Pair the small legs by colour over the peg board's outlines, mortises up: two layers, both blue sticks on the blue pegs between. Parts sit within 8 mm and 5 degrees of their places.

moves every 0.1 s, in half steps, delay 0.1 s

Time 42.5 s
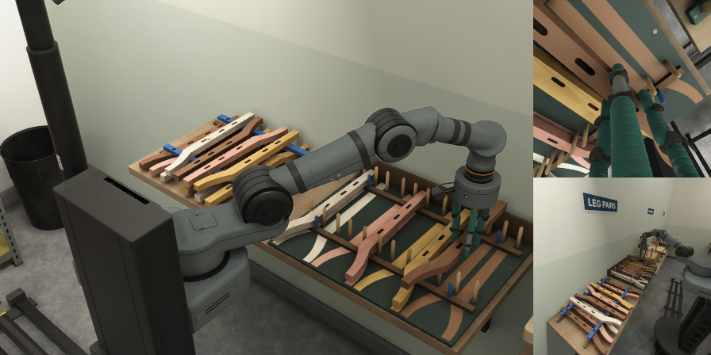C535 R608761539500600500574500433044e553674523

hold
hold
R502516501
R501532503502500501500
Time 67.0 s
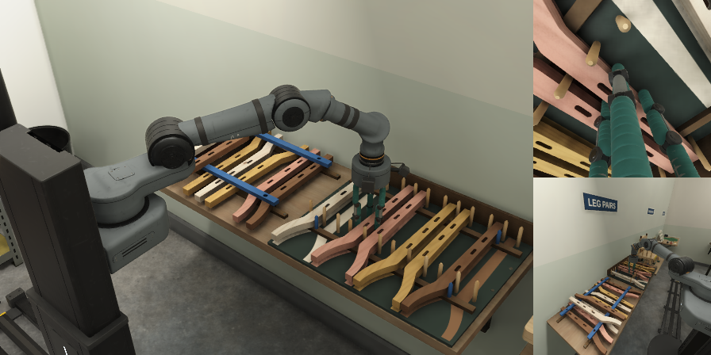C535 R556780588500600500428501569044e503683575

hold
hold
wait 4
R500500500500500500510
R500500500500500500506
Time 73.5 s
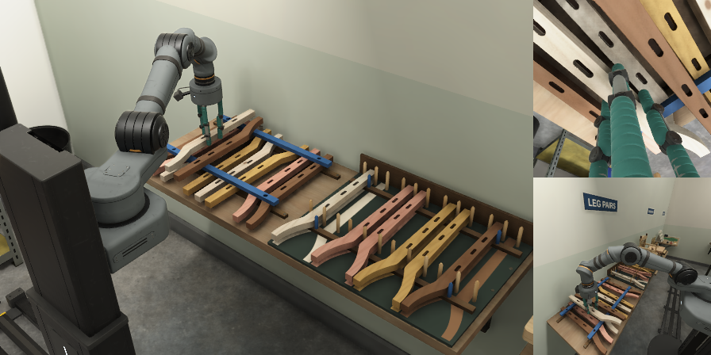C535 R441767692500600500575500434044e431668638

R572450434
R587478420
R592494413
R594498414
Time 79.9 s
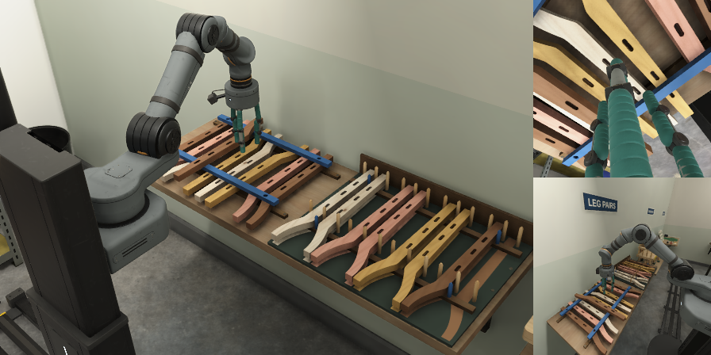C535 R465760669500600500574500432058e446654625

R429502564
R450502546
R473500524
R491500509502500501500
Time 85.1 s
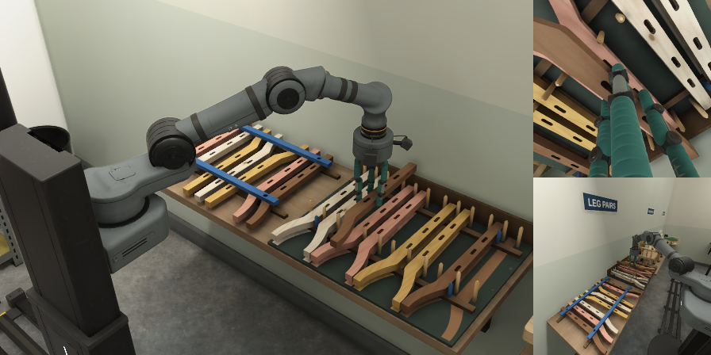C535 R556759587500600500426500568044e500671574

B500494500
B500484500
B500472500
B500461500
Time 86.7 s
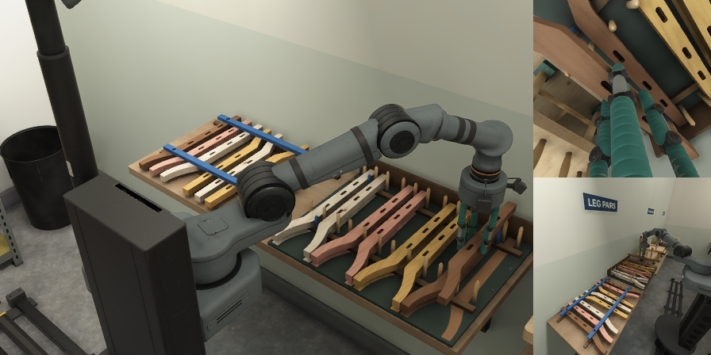C535 R612759535500600500426500567044e557671521

B500490500
hold
hold
hold
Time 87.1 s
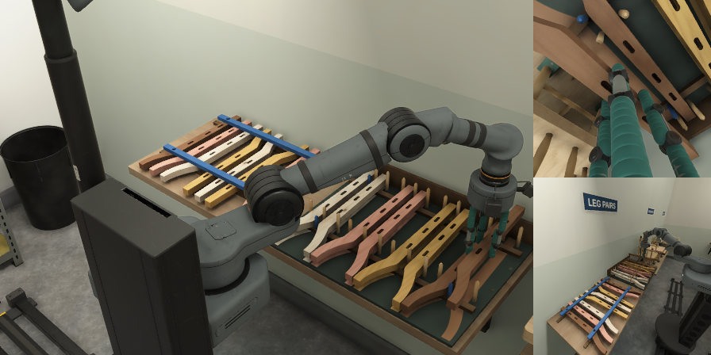C535 R614759534500600500426500567044e558671520

hold
hold
hold
hold
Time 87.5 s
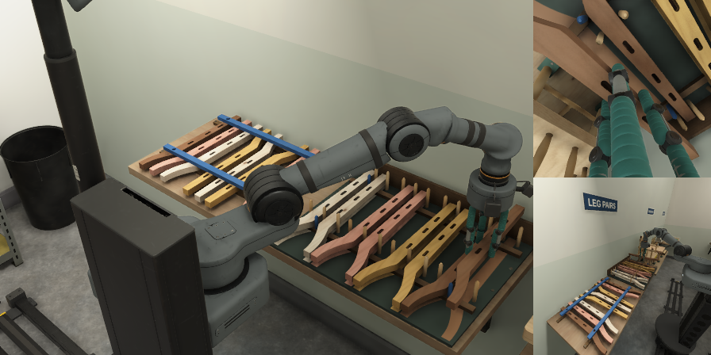C535 R614759533500600500426500567044e558671520

R499518497
R500540496
R501548498
R501546503
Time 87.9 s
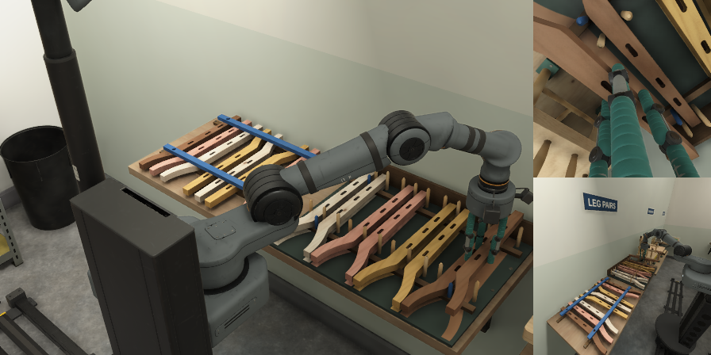C535 R614766533500600500426500568044e560674520

R499554502
R500560500
R503552499
R503534499
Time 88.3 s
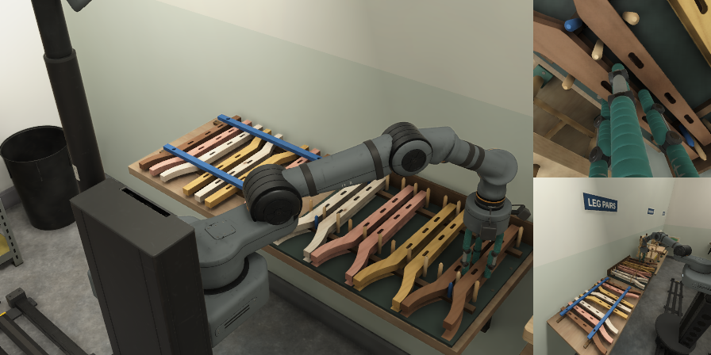C535 R614778533500600500426500567044e561682521

R500516500
hold
hold
R502500501500500500500
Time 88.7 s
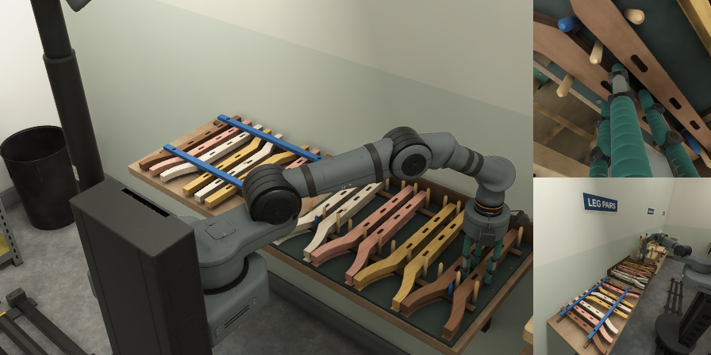C535 R615780533501600500426501567044e561683521

hold
hold
hold
R498502499500500500510
R500502500500500500508
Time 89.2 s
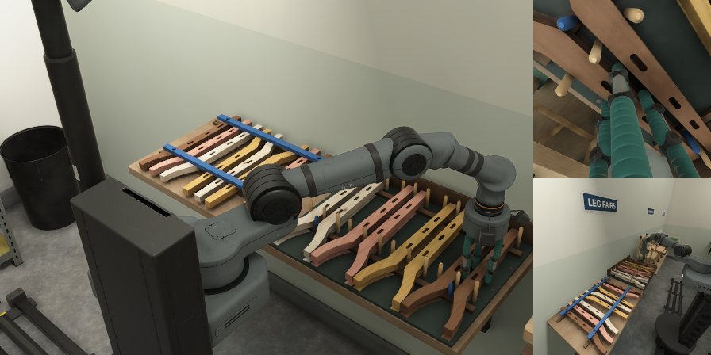C535 R615780533501600500426501567044e561683521

hold
hold
R498498499
R498482499501500503500
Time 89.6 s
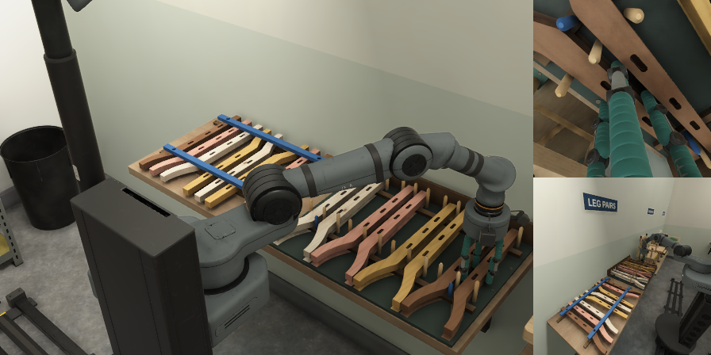C535 R615780533501600500426501567052e561683521

R497462501500498504500
R493434508500490504500
R488410523502476501500
R476418544501454498500
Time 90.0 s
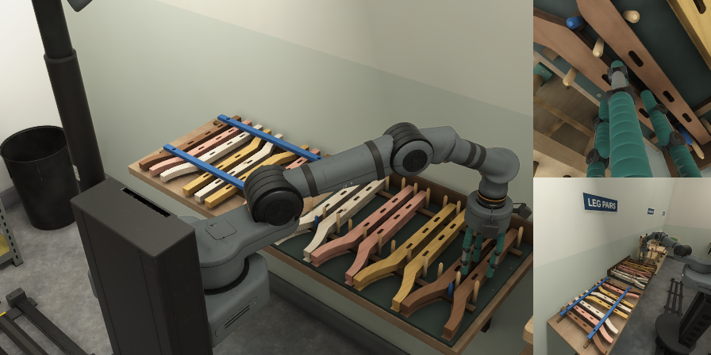C535 R614769534499600500423499563052e559675521

R463448564501432498500
R459478576501420498500
R459494576504418497500
R457500575504418497500
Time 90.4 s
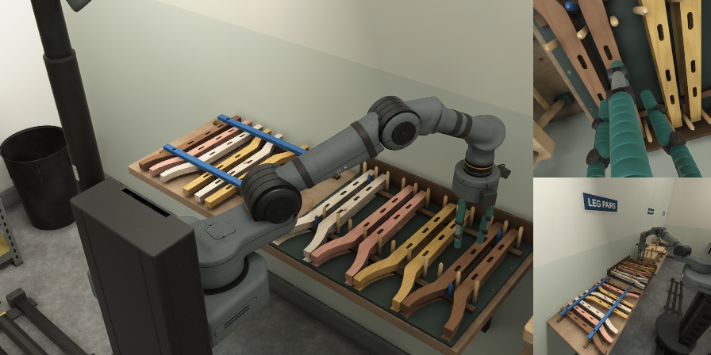C535 R606759548501600501401501517052e553665529

R458500573502418496500
R459500576502418496500
R459500576501418494500
R460500574501418494500
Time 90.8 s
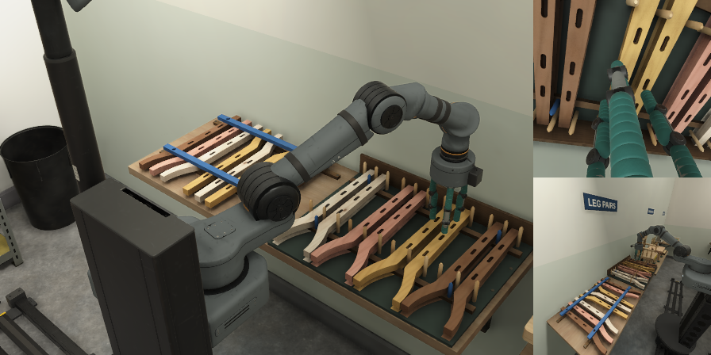C535 R597759564503600504410504456052e546662538

R459500576501418494500
R460500574501418494500
R460500574500420496500
R460500574499420493500
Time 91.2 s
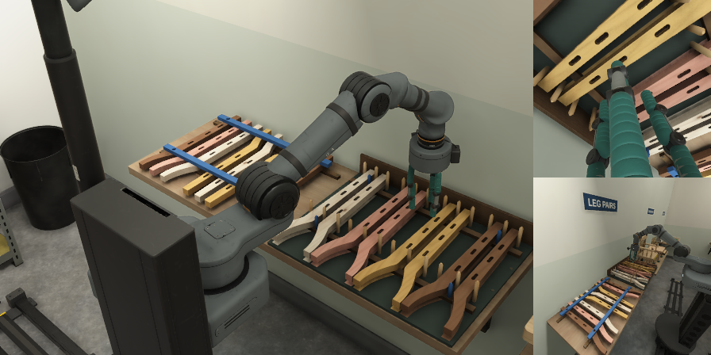C535 R588759581505600506453507412052e541662546

R460502574499418493500
R459500576499418493500
R460500574499418493500
R460500574499418490500
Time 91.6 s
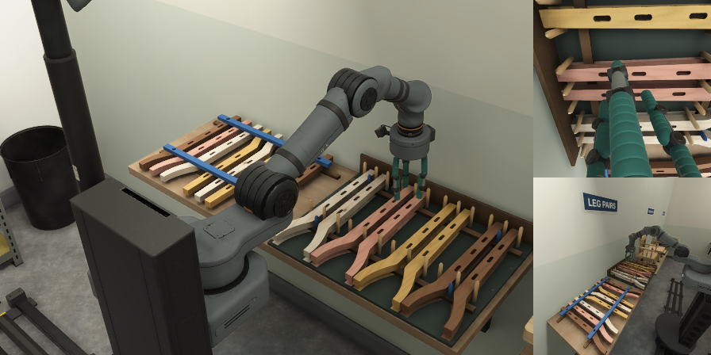C535 R579759597506599508514507401052e535664555

R459500576499420490500
R457502575499420490500
R460502574497420489500
R463500573497420489500
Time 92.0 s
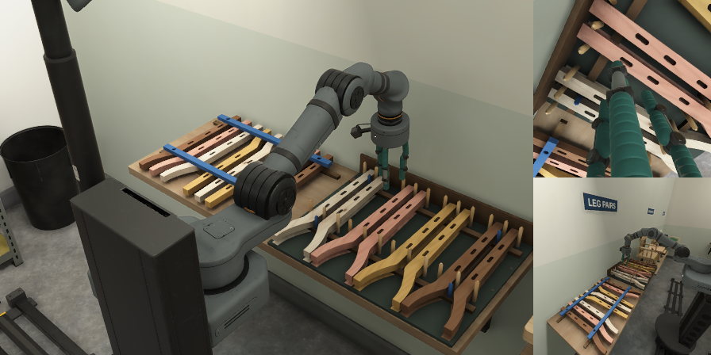C535 R570760613509599510569502427052e529669563

R463500573497422489500
R470500556496438491500
R478500540498458495500
R491500520499478497500
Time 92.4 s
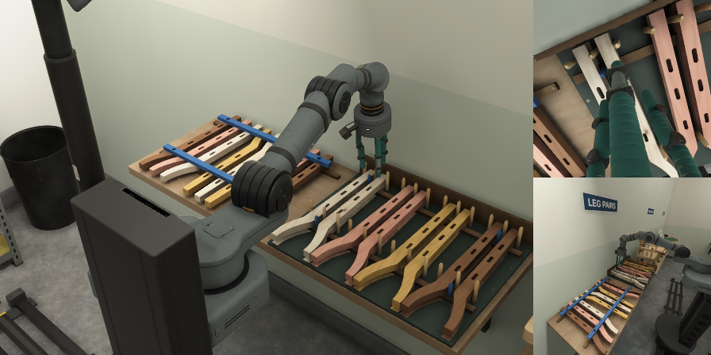C535 R563759627510599511595494471052e524677570

R499500506501492498500
hold
R500500500
hold
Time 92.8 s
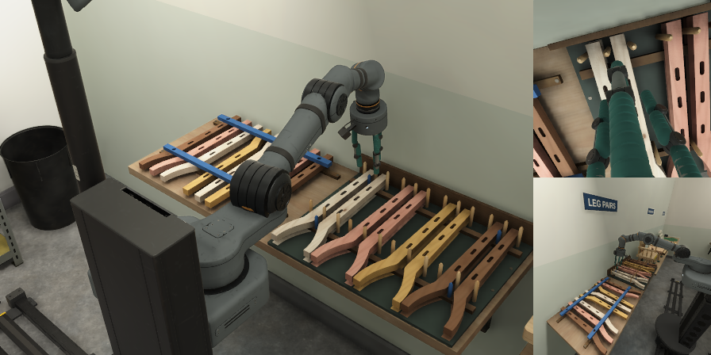C535 R562759629511599512597493477052e523677571

B500504500
B500512500
B500522500
B500532500
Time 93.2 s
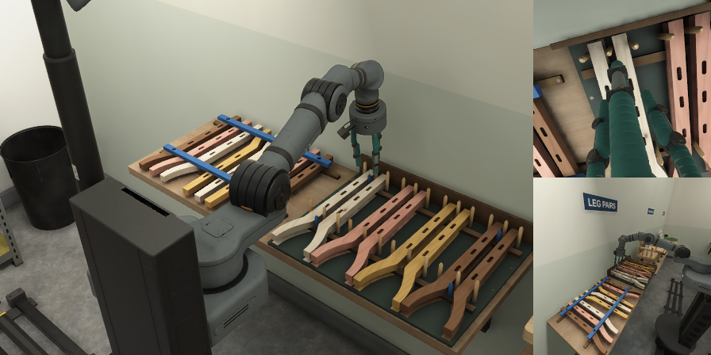C535 R560759631510599513597493477052e520677574

B500541500
B500549500
B500555500
B500561500
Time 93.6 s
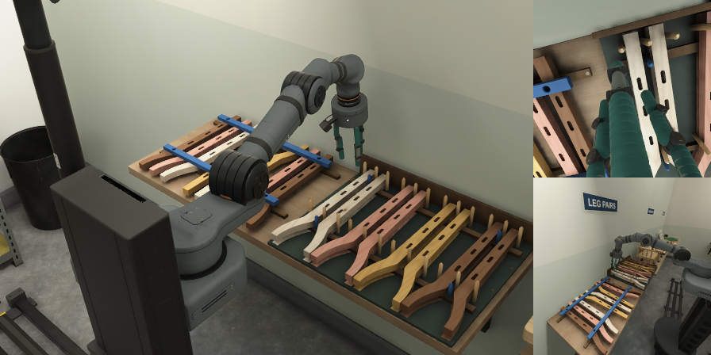C535 R546759644510599513597493477052e505677588

B500565500
B500567500
B500567501
B500567501
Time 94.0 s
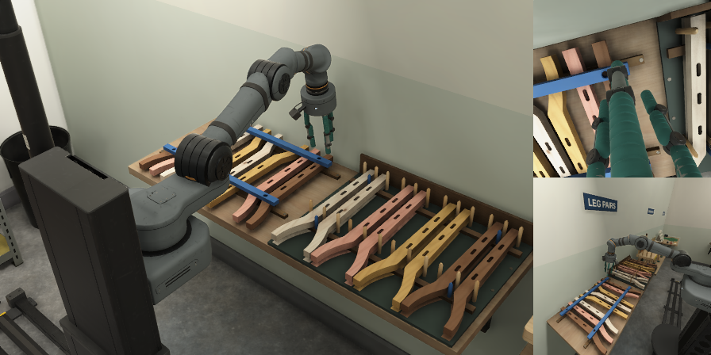C535 R525760663510599512597493477052e483677608

B501565500
B501562500
B500557500
B500551500
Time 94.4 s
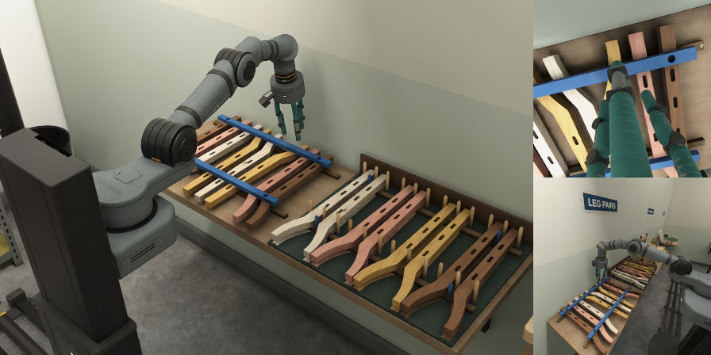C535 R504760683510599512597493477052e463677626

B500543500
B500535500
B500526500
B500516500
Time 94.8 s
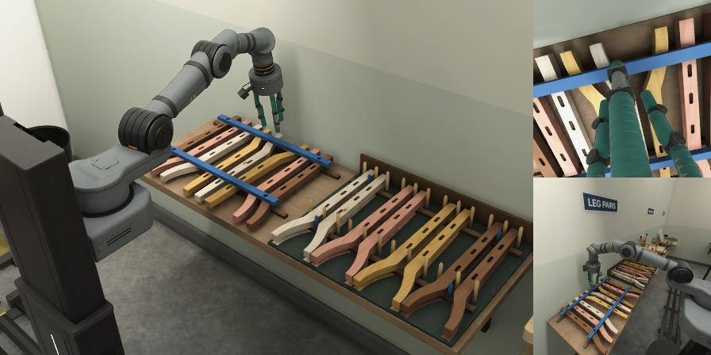C535 R491760695511599512597492477052e451677637

hold
hold
hold
hold
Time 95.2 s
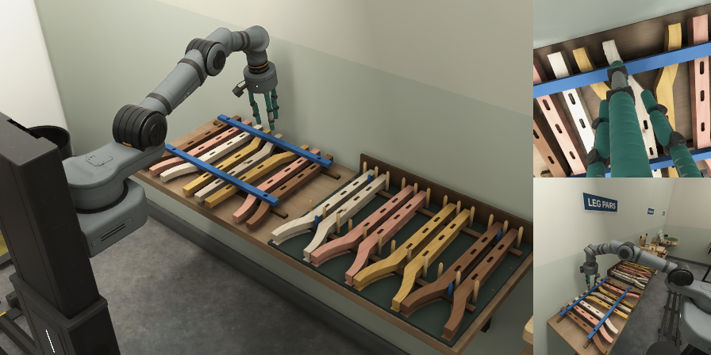C535 R489760696511599512597493477052e451677638

hold
R501524503
R503548504499500497500
R502566505
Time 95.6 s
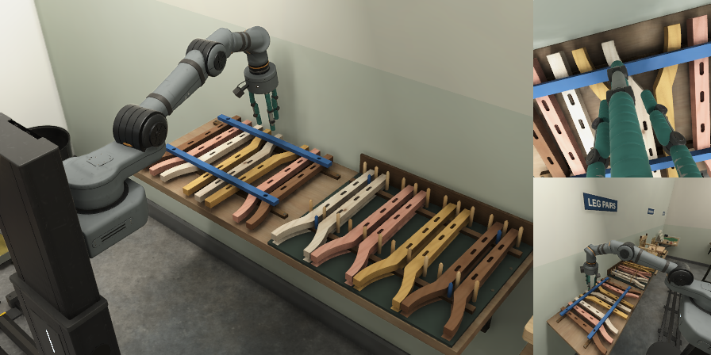C535 R489763697511599512597492477052e451680639

R499566506
R501552503
R499532502
R499514502
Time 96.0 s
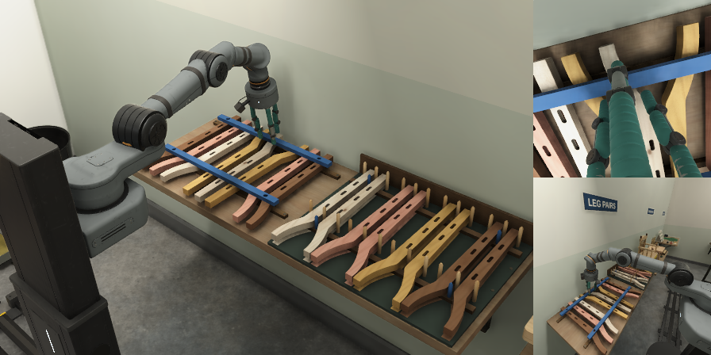C535 R489775697511599512597492477052e451687640

R499504502500498500500
hold
R500500500500500500469
hold
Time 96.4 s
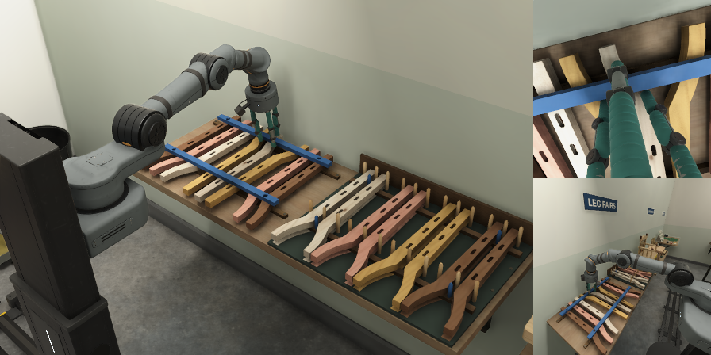C535 R489776698511599512597491478052e451688641

hold
hold
hold
hold
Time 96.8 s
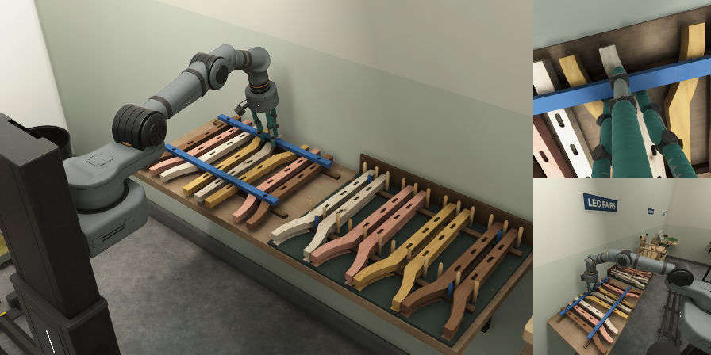C535 R489776698511599512597491477035e451688641

hold
hold
hold
hold
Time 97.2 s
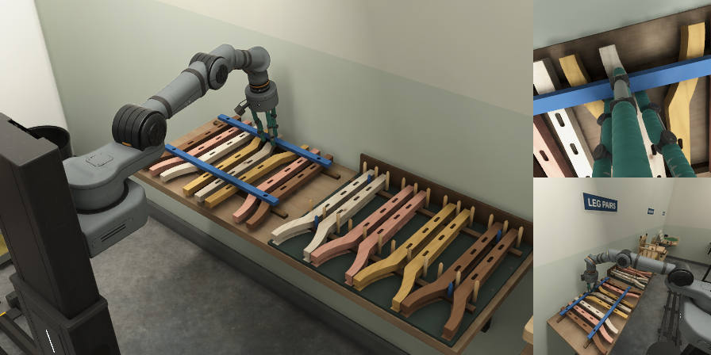C535 R489776698511599512597491477033e451688641

R503480499
R506454497502500501500
R521424482
R541416463
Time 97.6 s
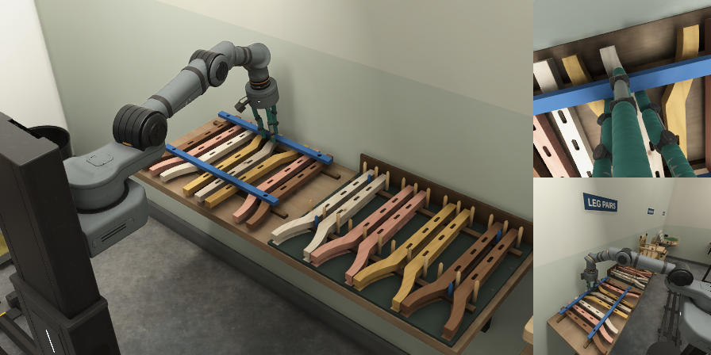C535 R490770697511599513597492478033e452681638

R565442442500500500500
R581480430
R571498441
R547502459
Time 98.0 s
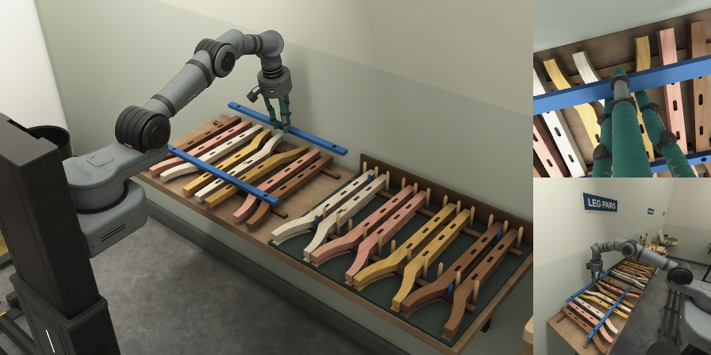C535 R505760684511598513597492478033e461675629

R522500480
hold
hold
hold
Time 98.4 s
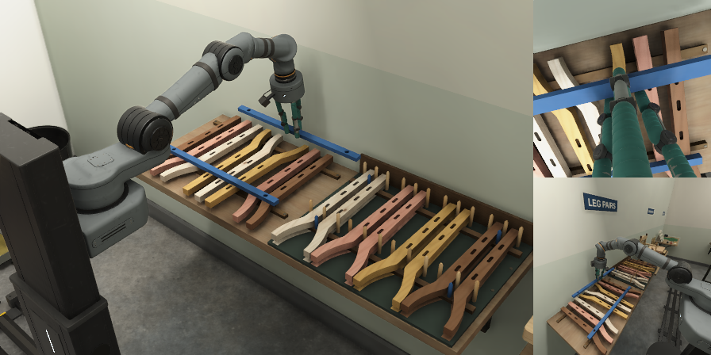C535 R509760681511599513597492478033e462675628

R500500500 B500497500
B500492500
B500484500
B500475500
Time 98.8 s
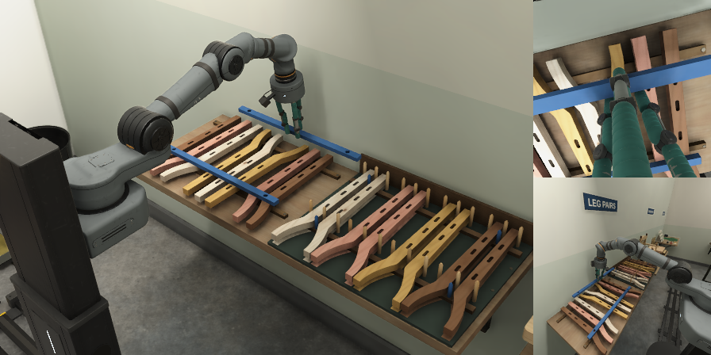C535 R510760680512599513597491478033e465675626

B500467500
B500459500
B500453500
B500447500
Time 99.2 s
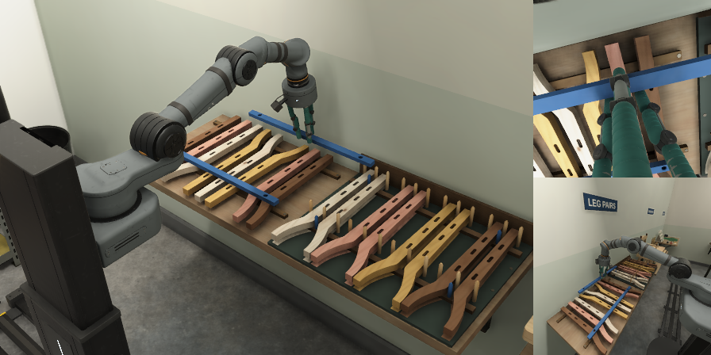C535 R522760669512599513597491478033e477675614

B499442500
B499437500
B500434500
B500432500
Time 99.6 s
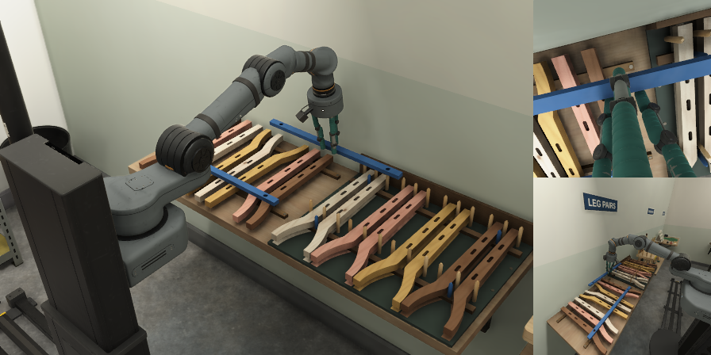C535 R541760651512598513597491478033e497675596

B500431500
B500430500
B500431500
B500433500
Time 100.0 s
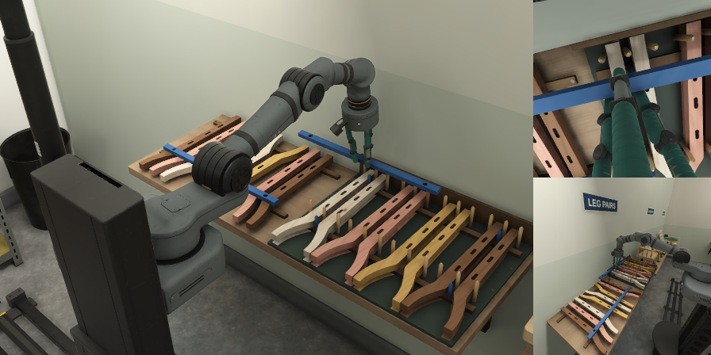C535 R563760630512599513597492477033e520675575

B500436500
B500440500
B500444500
B500450500
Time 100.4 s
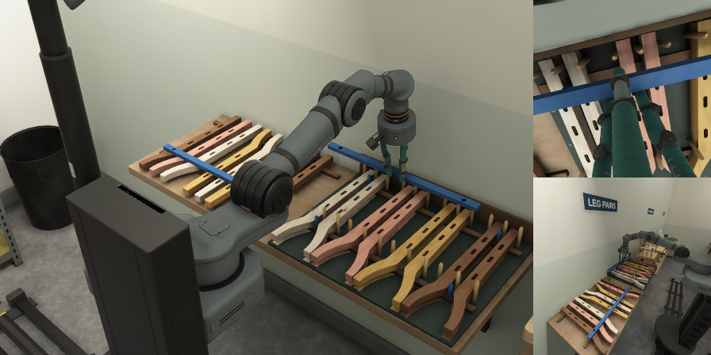C535 R584760611511599513597492477033e539675557

B499457500
B499464500
B501472500
B501480500
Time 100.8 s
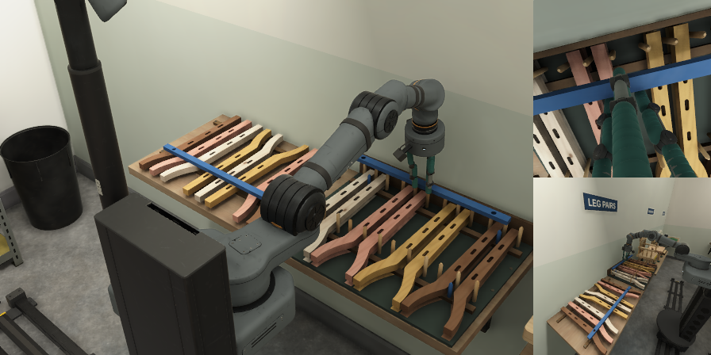C535 R597760599511598513597492478033e551675546

B499488500
hold
hold
hold
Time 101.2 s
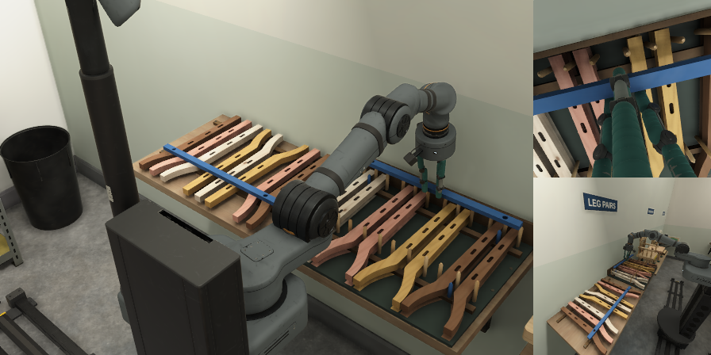C535 R600760596512598513597492478033e553675543

hold
hold
hold
hold
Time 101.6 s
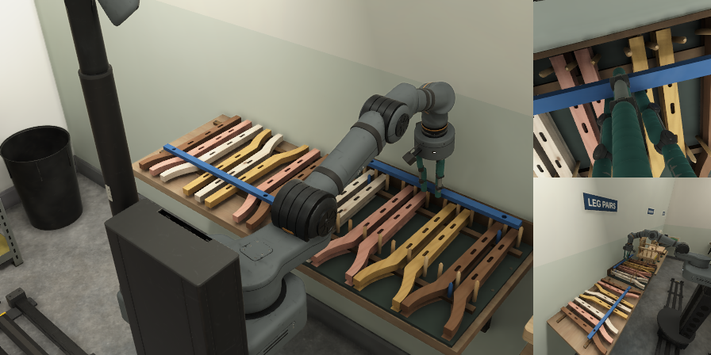C535 R600760596512598513597492478033e553675543

hold
R495518502
R489534503
R491538504
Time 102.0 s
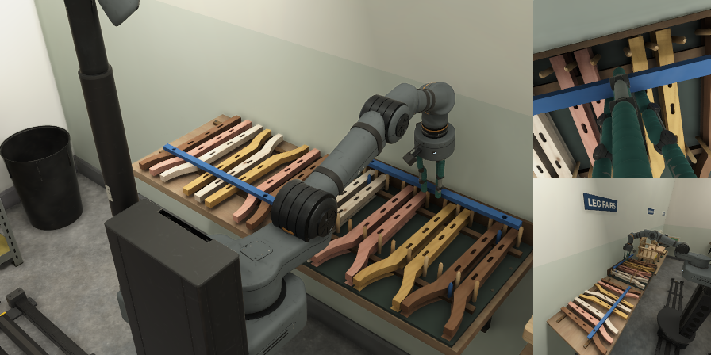C535 R599763596511599513597492477033e553676544

R496532503
R500526500500500500500
R500520500
R502516501
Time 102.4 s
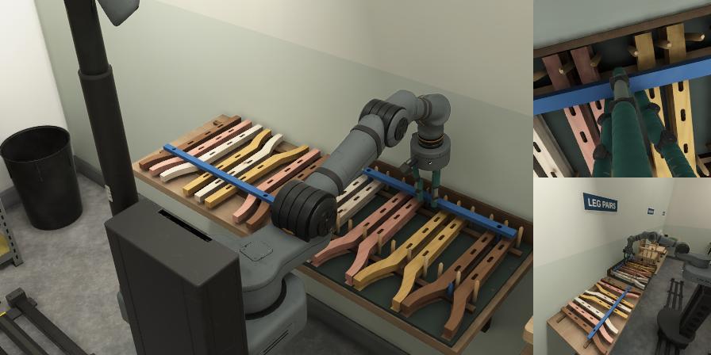C535 R598769597511599512597492478033e553680545

R500518500
R498520499
R498518499
R498510499
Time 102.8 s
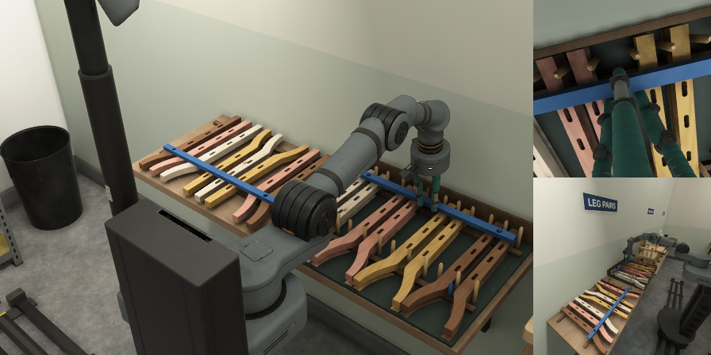C535 R599773597512598513597491478033e554682545

hold
hold
R498504499499500502510
R498504499499500502509
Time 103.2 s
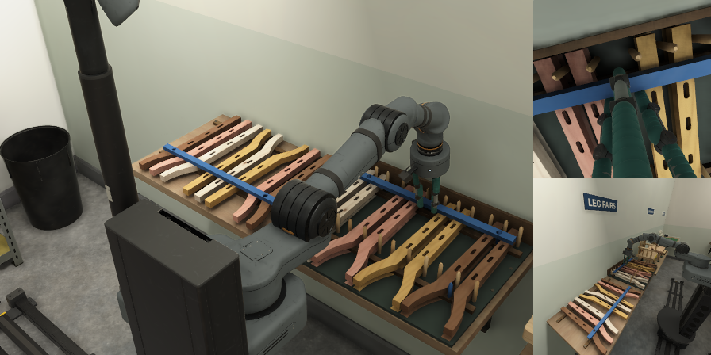C535 R599774597512598513597491478033e554682545

hold
R500498500
R500486500
R502466501
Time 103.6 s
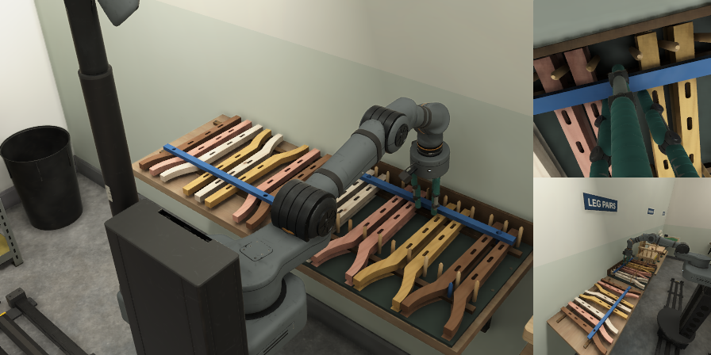C535 R598774597511599512597492478042e554682545

R485444503499500502509
R456430506
R421438512496500503500
R392464514495500504500
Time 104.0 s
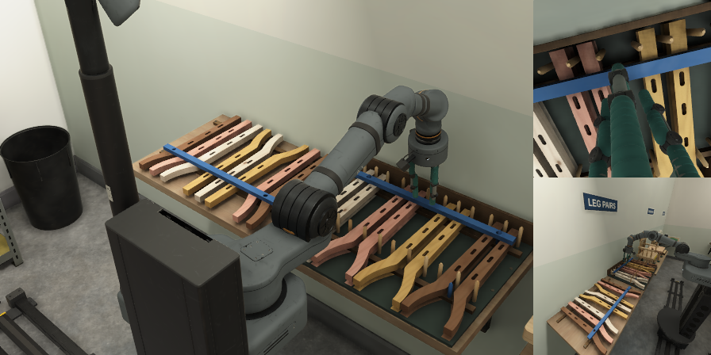C535 R592762598511599512597492478051e548669545

R377488518495500504500
R375498517494500503500
R376500515493500505500
R375500517494500506500
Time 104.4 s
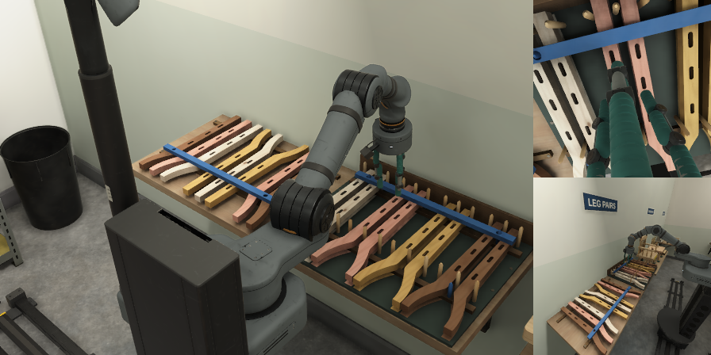C535 R566759602508599509597494478051e534659549

R375500517495500504500
R376500515495500504500
R376502515495500504500
R375502517494502506500
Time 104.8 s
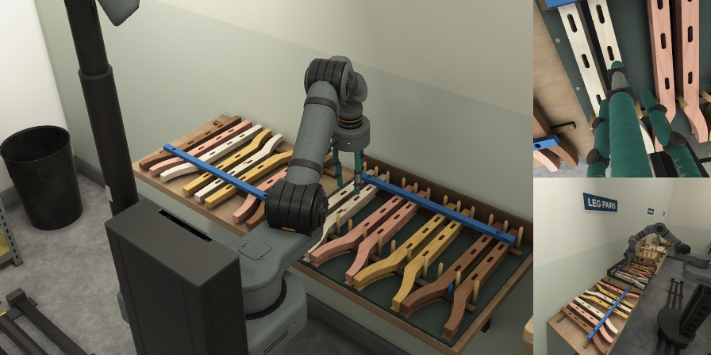C535 R539759605505600506597496478051e519654554

R377500518494500506500
R377500518495500504500
R378500516495500504500
R379500514495500504500
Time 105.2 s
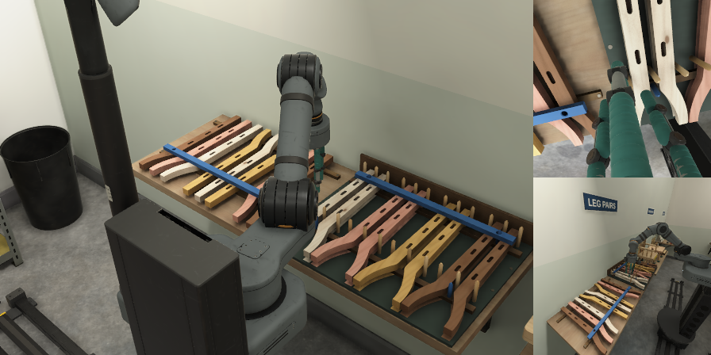C535 R511759609502600502597499478051e503654559

R398500516
R424500511498500504500
R456500506
R483500502
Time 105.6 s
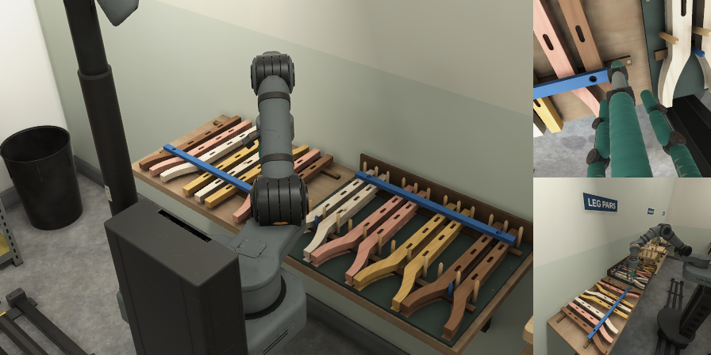C535 R491759612500600500597500478051e493655561

hold
hold
B500503500
B500513500
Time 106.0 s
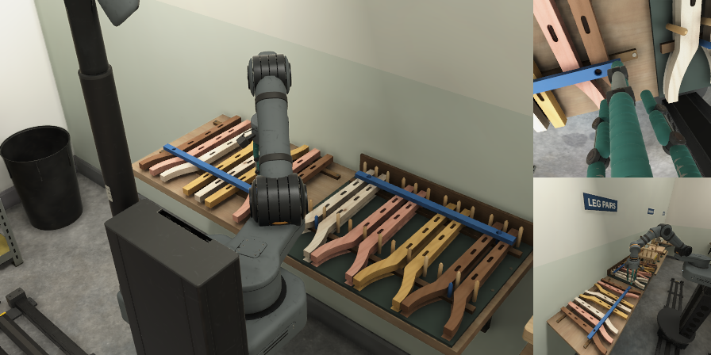C535 R490759612499600500597501478051e492655562

B500526500
B500539500
B501550500
B501557500
